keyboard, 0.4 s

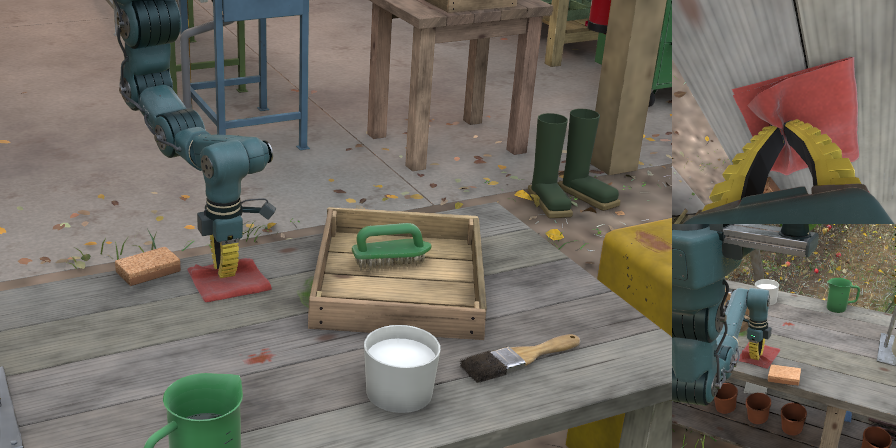R -192 974 1705, -2 100 5, 39 5 -92, 3. Base. Camera 983, 1 45 89, 100 -2 0

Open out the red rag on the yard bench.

> d5 r33 s12 z2
